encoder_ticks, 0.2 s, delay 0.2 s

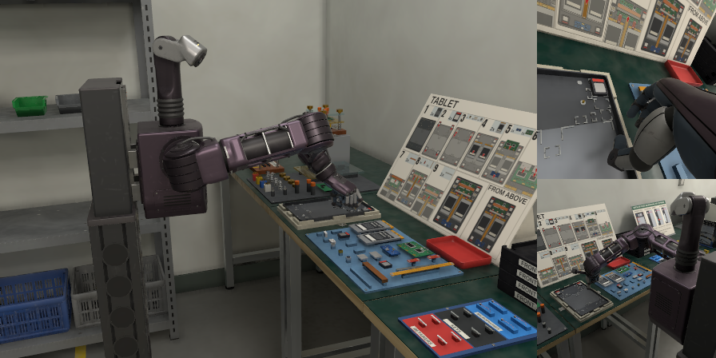R joints 102 0 -117 87 69 -81 132, 545 57 32, 10 9 -99, 79 -62 2, 15, tips 14 20 91, 14 59 91, 6 37 62, -8 33 55, -18 32 49. Torso joints 532. Base. Camera -13 -1329 565, 22 93 -28, 97 -23 -2
3214,2052,712,3035,2828,1131,3552,15,14,20,91,14,59,91,6,37,62,-8,33,55,-18,32,49,532,0,0,2048

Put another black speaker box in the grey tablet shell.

3299,2053,608,3088,2999,1125,3720,15,14,19,91,14,58,92,6,37,62,-8,34,55,-18,32,49,532,0,0,2048
